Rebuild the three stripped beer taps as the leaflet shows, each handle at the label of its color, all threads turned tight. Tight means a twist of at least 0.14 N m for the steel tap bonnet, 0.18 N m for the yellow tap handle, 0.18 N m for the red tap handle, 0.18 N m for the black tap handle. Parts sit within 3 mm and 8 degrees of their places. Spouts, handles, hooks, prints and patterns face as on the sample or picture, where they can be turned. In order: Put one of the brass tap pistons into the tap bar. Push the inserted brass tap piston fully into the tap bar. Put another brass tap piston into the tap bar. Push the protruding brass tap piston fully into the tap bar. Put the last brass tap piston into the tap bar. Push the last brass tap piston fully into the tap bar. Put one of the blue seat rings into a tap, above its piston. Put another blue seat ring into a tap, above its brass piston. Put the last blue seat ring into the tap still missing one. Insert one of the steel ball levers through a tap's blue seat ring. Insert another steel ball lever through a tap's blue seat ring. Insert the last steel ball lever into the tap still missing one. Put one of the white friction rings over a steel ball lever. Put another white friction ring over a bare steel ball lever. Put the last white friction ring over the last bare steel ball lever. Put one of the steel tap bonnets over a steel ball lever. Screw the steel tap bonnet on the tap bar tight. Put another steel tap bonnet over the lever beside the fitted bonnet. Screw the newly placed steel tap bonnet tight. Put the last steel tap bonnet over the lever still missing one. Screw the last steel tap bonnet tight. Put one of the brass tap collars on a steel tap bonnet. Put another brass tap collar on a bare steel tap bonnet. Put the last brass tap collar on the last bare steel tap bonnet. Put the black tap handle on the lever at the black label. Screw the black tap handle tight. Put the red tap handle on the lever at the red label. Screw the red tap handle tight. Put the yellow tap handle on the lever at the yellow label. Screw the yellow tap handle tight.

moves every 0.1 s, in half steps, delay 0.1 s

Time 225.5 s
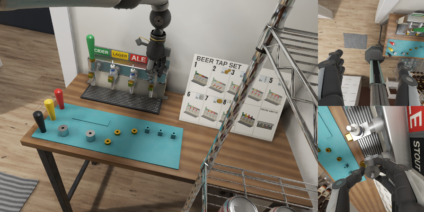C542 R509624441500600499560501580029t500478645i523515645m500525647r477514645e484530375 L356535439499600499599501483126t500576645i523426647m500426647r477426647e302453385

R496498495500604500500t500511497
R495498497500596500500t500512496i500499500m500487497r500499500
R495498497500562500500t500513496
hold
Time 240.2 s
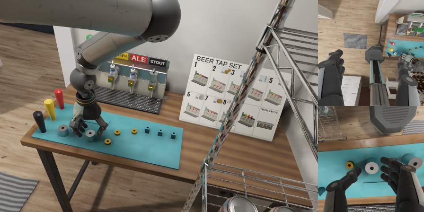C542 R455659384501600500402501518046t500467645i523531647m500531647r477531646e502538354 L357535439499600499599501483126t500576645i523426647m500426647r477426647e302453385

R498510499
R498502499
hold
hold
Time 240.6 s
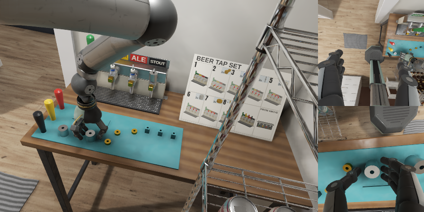C542 R455662384501600500402501518046t500467645i523531647m500531647r477531646e501539354 L357535439499600499599501483126t500576645i523426647m500426647r477426647e302453385

hold
R498498496
R496498495
hold
R497498498
hold
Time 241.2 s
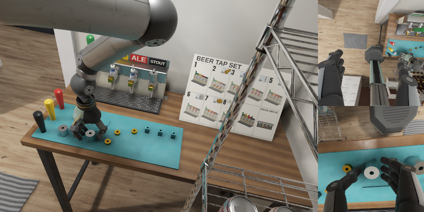C542 R455662383501600500402500518046t500467645i523531647m500531647r477531646e501539354 L357535439499600499599501483126t500576645i523426647m500426647r477426647e302453385

hold
Rt500501500i500498500m500498500r500499500
Rt500505500i500494500m500495500r500495500
Rt500508500i500491500m500492500r500492500
Rt500510500i500495500m500495500r500490500
Rt500504500i500494500m500495500r500496500
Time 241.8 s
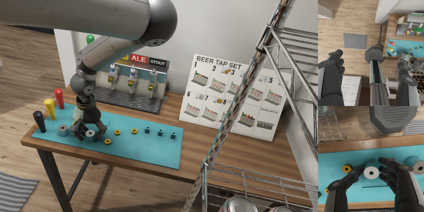C542 R454662383501600500402500518036t500472645i523525647m500526647r477526646e501539354 L357535439499600499599501483126t500576645i523426647m500426647r477426647e302453385

Rt500504500m500499500r500496500
Ri500498500m500498500r500500499
Rt500507498i500498499m500496499r500498499
Rt500510497i500496498m500493498r500496499
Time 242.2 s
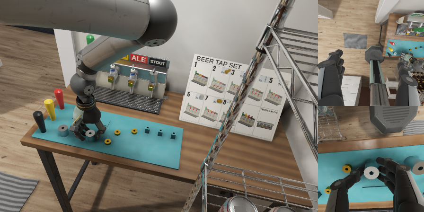C542 R454662383501600500402500518032t500475645i523521647m500525647r477521646e501539354 L357535439499600499599501483126t500576645i523426647m500426647r477426647e302453385

hold
R498494499t500510497i500496499m500491498r500496500
R500472500500498500500m500489497r500497499
R502450504500494500500t500509497i500497499m500488497r500497499
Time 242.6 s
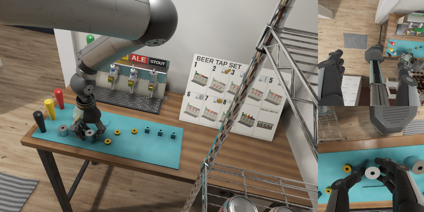C542 R455660384500600500401500517030t500479644i523516645m500526647r477517645e502538353 L357535439499600499599501483126t500576645i523426647m500426647r477426647e302453385

R508444517500484500500i500498500m500487497e508462503
R516448530500472500500t500509497i500498500r500498500
R520456535500466500500t500510497m500486497r500498500
R521460536500464500500
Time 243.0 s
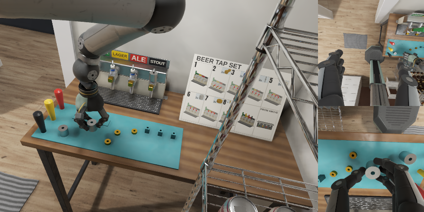C542 R457650388500600500400500502030t500479644i523514645m500526647r477516645e504532353 L357535439499600499599501483126t500576645i523426647m500426647r477426647e302453385

R522462539500466500500
R522460539500466500500t500508498m500489497
R520460538500464500500t500506498i500501500r500499500
R520460538500464500500m500490497
